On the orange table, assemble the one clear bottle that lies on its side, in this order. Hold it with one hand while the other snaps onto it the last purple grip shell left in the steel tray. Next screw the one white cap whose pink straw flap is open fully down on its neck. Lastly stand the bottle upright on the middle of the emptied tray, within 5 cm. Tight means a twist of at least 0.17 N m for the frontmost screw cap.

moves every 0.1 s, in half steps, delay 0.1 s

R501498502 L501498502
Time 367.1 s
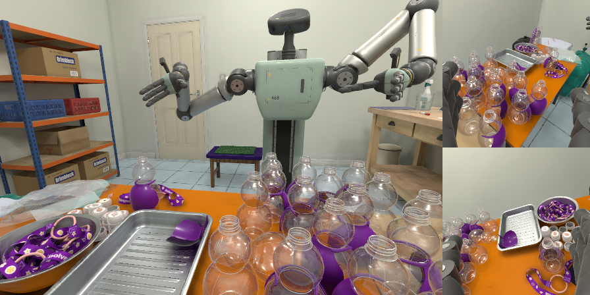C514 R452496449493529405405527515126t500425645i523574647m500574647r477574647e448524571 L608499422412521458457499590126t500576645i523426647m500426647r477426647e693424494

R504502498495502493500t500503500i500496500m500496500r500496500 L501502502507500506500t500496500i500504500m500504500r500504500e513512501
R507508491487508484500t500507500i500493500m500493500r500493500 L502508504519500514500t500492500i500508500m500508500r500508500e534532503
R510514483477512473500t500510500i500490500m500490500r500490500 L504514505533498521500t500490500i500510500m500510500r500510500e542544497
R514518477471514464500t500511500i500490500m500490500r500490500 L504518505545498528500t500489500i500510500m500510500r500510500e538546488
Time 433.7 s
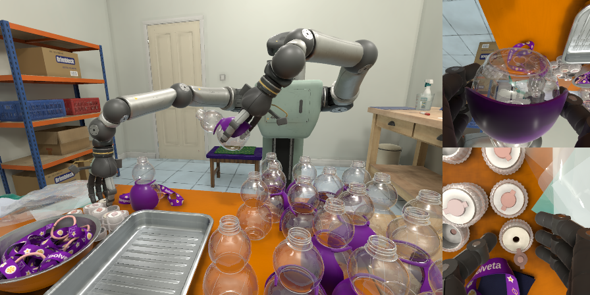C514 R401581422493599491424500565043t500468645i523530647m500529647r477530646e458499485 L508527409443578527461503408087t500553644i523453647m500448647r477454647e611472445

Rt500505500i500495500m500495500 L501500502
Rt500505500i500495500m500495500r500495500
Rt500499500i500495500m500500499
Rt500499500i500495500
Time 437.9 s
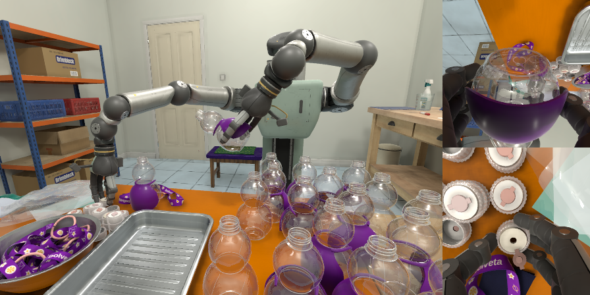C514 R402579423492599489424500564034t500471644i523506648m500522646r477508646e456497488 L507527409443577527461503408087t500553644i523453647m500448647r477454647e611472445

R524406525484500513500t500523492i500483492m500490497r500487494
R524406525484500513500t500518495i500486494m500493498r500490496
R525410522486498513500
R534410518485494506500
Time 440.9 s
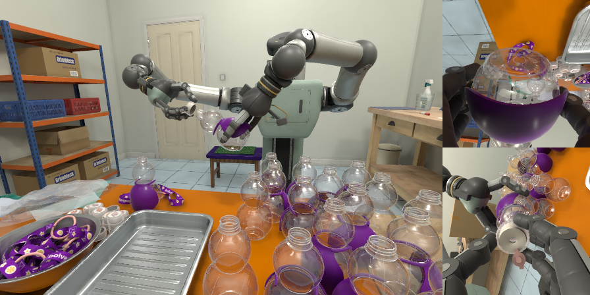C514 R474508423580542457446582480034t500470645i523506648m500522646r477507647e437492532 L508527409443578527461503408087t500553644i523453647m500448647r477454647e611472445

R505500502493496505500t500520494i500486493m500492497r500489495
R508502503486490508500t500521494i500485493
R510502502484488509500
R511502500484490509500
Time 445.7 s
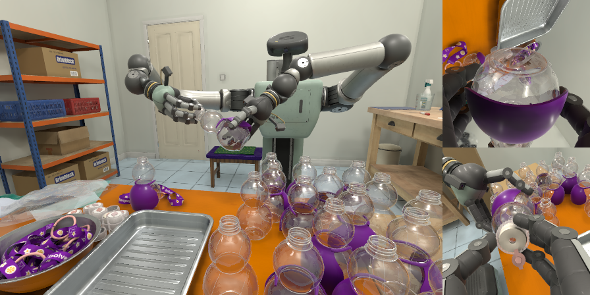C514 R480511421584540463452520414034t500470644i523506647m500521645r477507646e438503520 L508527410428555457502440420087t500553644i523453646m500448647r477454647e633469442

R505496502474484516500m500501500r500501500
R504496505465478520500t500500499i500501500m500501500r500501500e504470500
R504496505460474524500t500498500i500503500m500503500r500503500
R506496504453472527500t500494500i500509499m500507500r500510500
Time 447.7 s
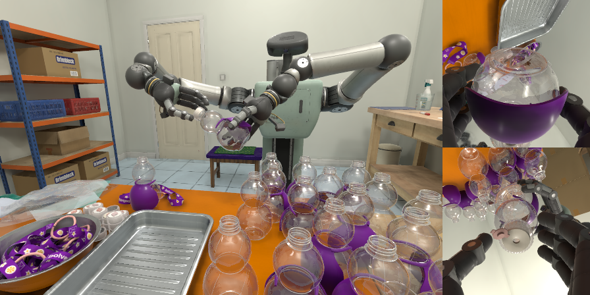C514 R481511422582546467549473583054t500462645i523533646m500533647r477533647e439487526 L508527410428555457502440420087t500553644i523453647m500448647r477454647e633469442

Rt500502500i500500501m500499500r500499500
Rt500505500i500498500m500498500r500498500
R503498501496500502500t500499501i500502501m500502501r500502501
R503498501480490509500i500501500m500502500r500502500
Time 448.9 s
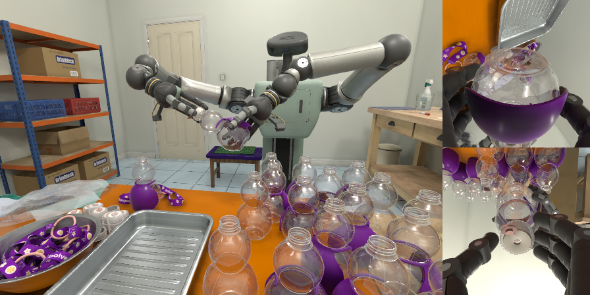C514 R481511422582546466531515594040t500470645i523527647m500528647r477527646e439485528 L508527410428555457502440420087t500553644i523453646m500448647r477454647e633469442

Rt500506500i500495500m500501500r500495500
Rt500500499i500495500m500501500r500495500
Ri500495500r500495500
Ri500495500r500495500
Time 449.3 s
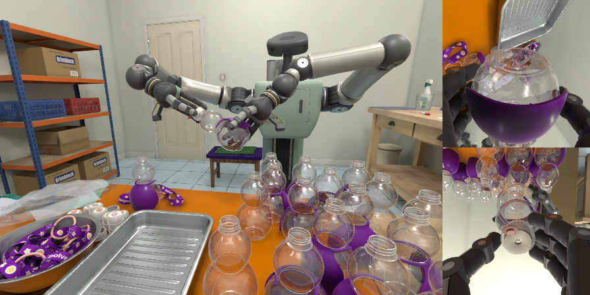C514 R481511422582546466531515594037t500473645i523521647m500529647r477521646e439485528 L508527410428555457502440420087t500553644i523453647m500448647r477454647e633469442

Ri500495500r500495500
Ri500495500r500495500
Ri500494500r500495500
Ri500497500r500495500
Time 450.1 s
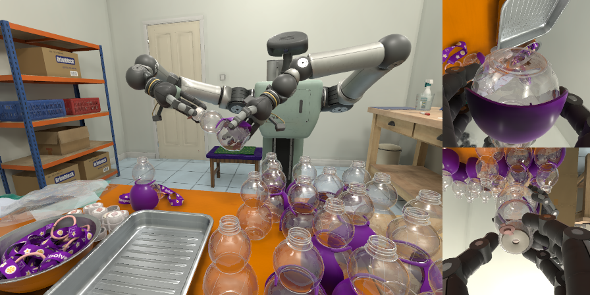C514 R481512422582546466531514594040t500471645i523516647m500528647r477513647e439485528 L508527410428555457502440420087t500553644i523453646m500448647r477454647e633469442

Rr500493499
hold
Rt500507498i500498499m500497499r500497498
Rt500518494i500492498m500491498r500492496
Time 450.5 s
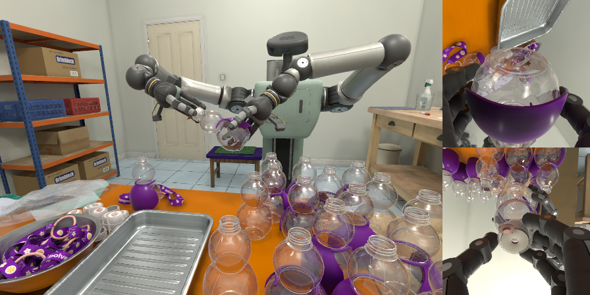C514 R481511422582546466531514594040t500470646i523516646m500528647r477509648e439485528 L508527410428555457502440420087t500553644i523453646m500448647r477454647e633469442

Rt500528489i500487495m500486496r500486493
Ri500486494m500486496r500484492
R501498502504502498500t500519493i500489496m500489497r500487494 L503498501498500501500
R501498502522512490500 L503498501496500502500
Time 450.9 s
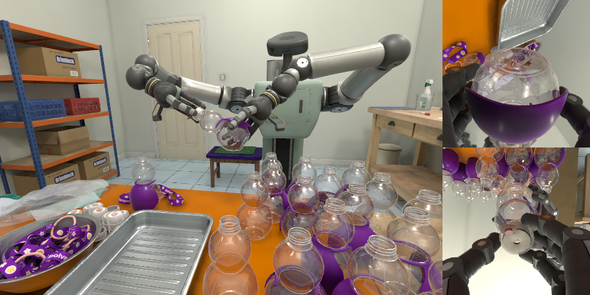C514 R481511422582546466531514594033t500475644i523515646m500526646r477508646e439485528 L508527410428555457502440420087t500553644i523453646m500448647r477454647e633469442

R503498503544524481500r500488495 L503498503494498502500
R503496503565538474500 L505498502493496503500
R503496501582546467500 L503498503493496505500
R503498501586550463500 L503498503493496505500
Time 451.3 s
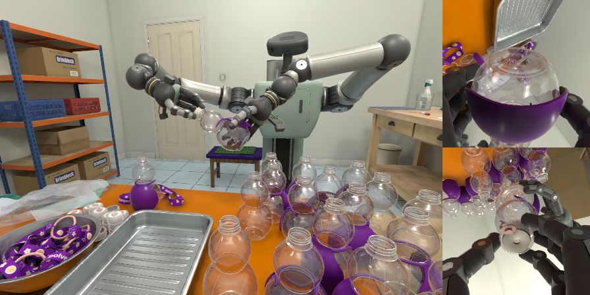C514 R481511422582546466550472582034t500474644i523515646m500526646r477508646e439487527 L508527410428552454504437423087t500553644i523453646m500448647r477454647e633469442

R503498501589550464500t500522492i500488496m500487497r500486494 L503500501491496504500
R501498502589550464500t500525490i500486495m500486496r500485493 L503500501491494504500
R503498501588550462500t500527488i500485494m500484495r500484492e502508488 L503498503491494504500e490496502
R503498501588550462500t500524491i500486495m500486496r500485494 L503498503491496504500
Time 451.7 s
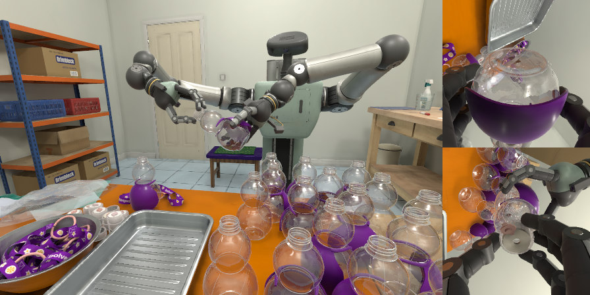C514 R481512421582546466555419521033t500475644i523514646m500526646r477508646e439490524 L508527410429547448509432427087t500553644i523453646m500448647r477454647e632470442

R503496501589550464500t500527489i500485494m500484495r500484493 L502498504491496504500
R503498501591552463500 L503500503491496504500
R503498501589550464500 L503500503493496503500
R503498501588550462500 L502500504493496503500
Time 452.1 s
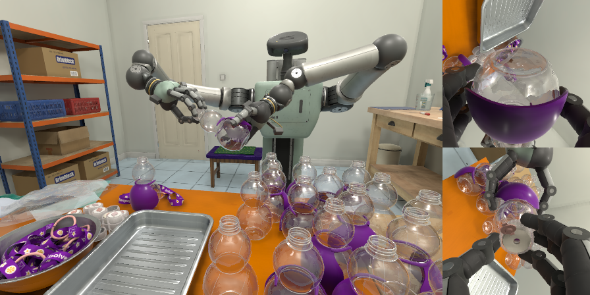C514 R481512421582546466524419447033t500475644i523514646m500526646r477508647e439492522 L508527410429541443514428432087t500553644i523453646m500448647r477454647e631469442

R503498501588550462500t500525491i500486495m500485496r500486494e500508491 L502498504491496504500
R503498503582546467500t500526490i500486494r500485493 L502498504491496504500
R503496503578544468500t500520493i500489496m500488497r500488495 L503498503491496504500
R503498501566538471500t500519494i500490496m500489497r500489495 L503498503492498501500
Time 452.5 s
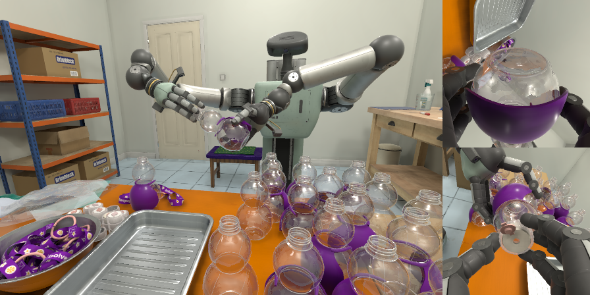C514 R481512421582546466480468407033t500475644i523514646m500525646r477508647e439494520 L508527410430536438518425437087t500553644i523453646m500448647r477454647e629470442

R503500501557534475500t500522492i500488495m500487496r500488494e503506492 L503500501494498501500
R503498501550528478500t500525491i500487495m500486496r500486494e500496500 L501500502494498502500t500467497r500520497
R503498501539522483500t500528488i500486494m500484495r500484492 L502498504494498502500
R503496503526514489500
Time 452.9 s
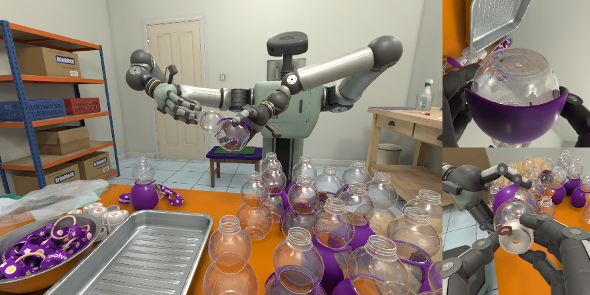C514 R481512421582546466457511410034t500474645i523512646m500526646r477508647e439496520 L508527410431533436520423439087t500553644i523453646m500449647r477454646e627470442

Ri500488495
L503498501
hold
Rt500521492i500491496m500487496r500487494
Rt500507498i500497499m500496499r500496498 Lt500468498i500520498m500519500r500519498
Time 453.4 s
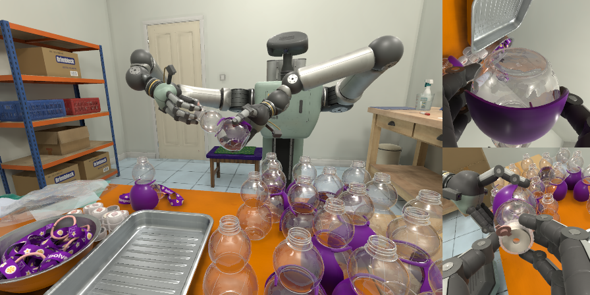C514 R481512421582546467455517412034t500474644i523512646m500526646r477509647e439496520 L508527410431534437519424438087t500554645i523453646m500449646r477454646e628470442

Rt500499500i500501500m500501500r500501500 Lt500469498i500519498r500518498
Lt500470498
Ri500502500 Lt500471498i500518498m500518499
R503498501t500500499m500501500r500499500 Lt500472499m500518500
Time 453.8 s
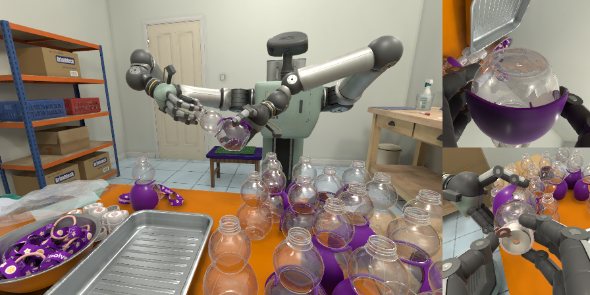C514 R481512421582546466455518413038t500472645i523512646m500528646r477511647e439496520 L508527410431534436519423439087t500554645i523453646m500449647r477454646e627470442

Rt500498500i500505500m500503500r500501499 L503498503496498502500
Rt500494500i500512500m500507500r500507499
Rt500489500i500521500m500509500r500516498
Rt500487500i500522500m500511500r500522499 L501498502
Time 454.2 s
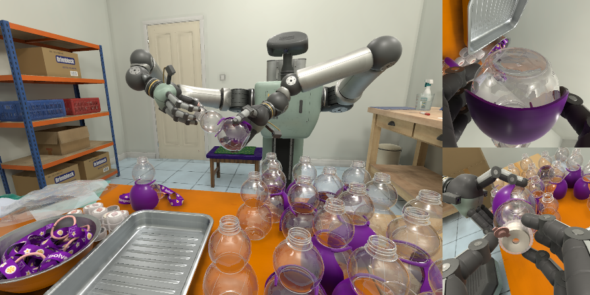C514 R481512421582546466454519413043t500469645i523517646m500530646r477513647e439496519 L508527410431531434521422441087t500553644i523453646m500449647r477454646e627470442

Rt500487500i500517501m500512500r500523500
Rt500488500i500513500m500512500r500519500 Lt500473499r500517498
Rt500488500i500511500m500512500r500515500
Rt500488500i500511500m500512500r500512500
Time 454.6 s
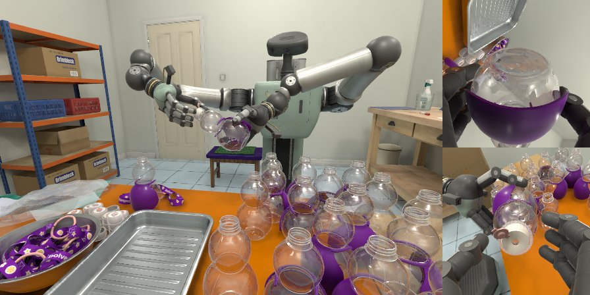C514 R481512421582546466454519413070t500456645i523539646m500544647r477537646e439496519 L508527410431531434521422441087t500553644i523453646m500449647r477454646e627470442

Rt500492500m500508500
Rt500496500m500503500r500505500
Rt500499500 L503498501503500501500
R504500500497498503500t500501500m500498500 L501500502506500504500
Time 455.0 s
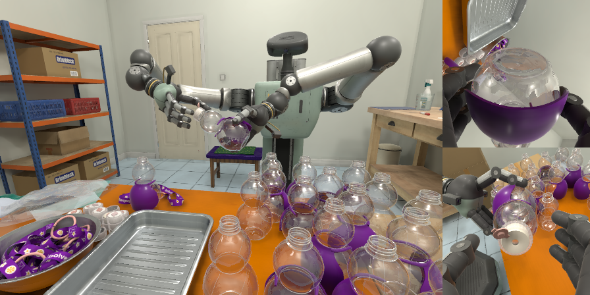C514 R481512421582546466454519413090t500446645i523549646m500554647r477549646e439496519 L508527410431531434521422441087t500553644i523453646m500449647r477454646e627470442

R507500497495498504500t500502500m500497500 L496502502512502508500
R510502493t500502500m500497500 L492506501515500515500
R513504490499500503500m500497500 L488510503516496526500e498532486
R513504485502502504500 L480516504520492535500e495544483
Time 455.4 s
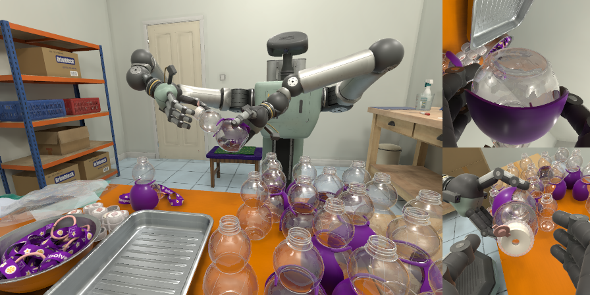C514 R482512420582547466454517413087t500447645i523549646m500552647r477550646e439496519 L506528410429532437525428435087t500553644i523453646m500449647r477454646e628473440

R513506484502504504500 L475518507525490542500e488556481
R513506484502504504500 L469518509528490545500e481562482
R513506484502502504500 L465514511529492546500e477560486
R510506483502502506500 L466510508527492543500e472556490
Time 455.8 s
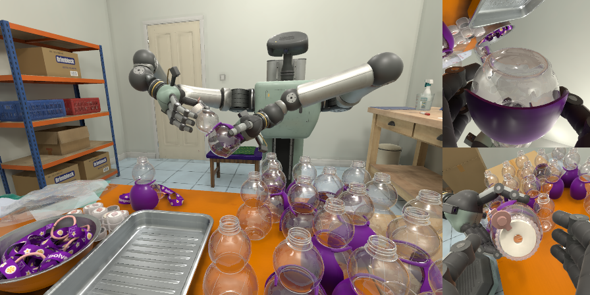C514 R484514416580549465452517414084t500448645i523549646m500550647r477550646e440496516 L500532411426522436549452427087t500553644i523453646m500449647r477454646e625484437

R507506486 L473508507522492536500e470544496
R507502491502502504500 L477504508517494530500
R506502493t500501500i500498500m500498500r500498500 L483502507513496520500
R506498498500502500500t500504500i500495500m500495500r500495500 L493498503507498510500
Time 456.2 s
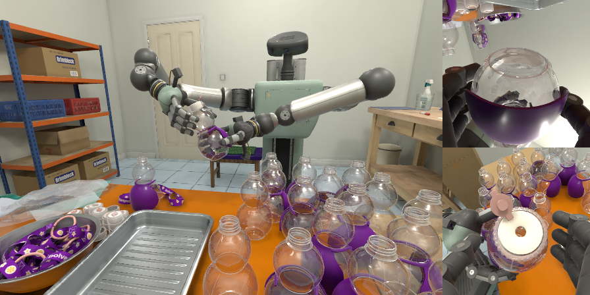C514 R485516413578552465451517414084t500448645i523549646m500550647r477550646e441495513 L494535412425513435562479425087t500553644i523453646m500449647r477454646e620494435

R503498501500502500500t500505500
Ri500495500m500495500r500495500
R503498503t500503500i500495500m500495500r500495500
Rt500502500i500495500m500495500r500495500
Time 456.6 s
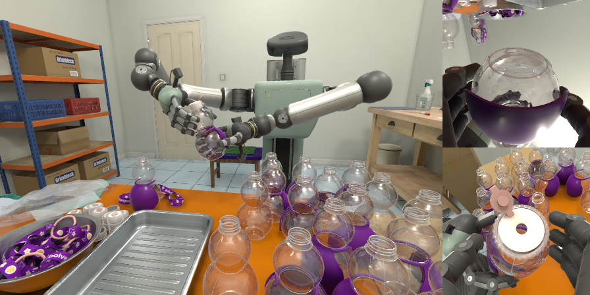C514 R485516412578552464450517415076t500452645i523545646m500546647r477545646e442495513 L492535412426511434564486425087t500553644i523453646m500449647r477454646e619496435

Rt500503500i500495500m500495500r500495500
Rt500504500i500495500m500495500r500495500
Ri500495500m500495500r500495500
Rt500505500i500495500m500501500r500495500
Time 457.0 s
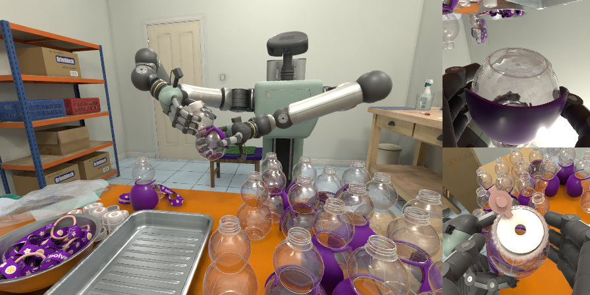C514 R486516412578552464450517415069t500454645i523539646m500541647r477540646e441495513 L492535412425511434564486425087t500553644i523453646m500449647r477454646e619496435

Rt500505500i500495500m500501500r500495500
Rt500505500i500495500r500495500
Rt500505500i500495500r500495500
Rt500501500i500495500r500495500
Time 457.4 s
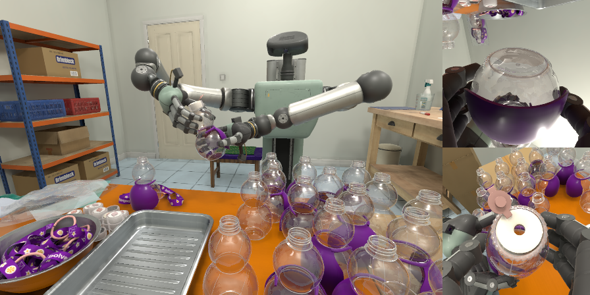C514 R486516412578552464450517415064t500459645i523534646m500541647r477534646e441495513 L492535412425511434564486425087t500553644i523453646m500449647r477454646e619495435

Rt500508499i500496500m500495500r500496500
Rt500518497i500492499m500491499r500492499
Rt500526494i500489497m500487498r500488497
Ri500488497
Rt500525494i500486497m500486498r500486497
L503498503501500502500
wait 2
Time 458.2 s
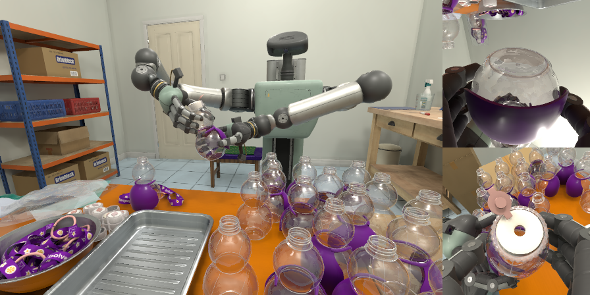C514 R486516412578552464450517415059t500462645i523532646m500539646r477532646e441495513 L492535412425511434564486425087t500553644i523453646m500449647r477454646e619496435

Lt500480500i500513499m500513500r500513499
Lt500493500i500505500m500504500r500504500
Lt500501500i500499500m500499500r500499500
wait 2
L503498501t500500501i500499500m500499500r500499500
Lt500502500i500497500m500497500r500497500
Lt500506500i500491500m500493500r500491500
Lt500509500i500488500m500490500r500487500
Lt500509500i500489500m500490500r500488501
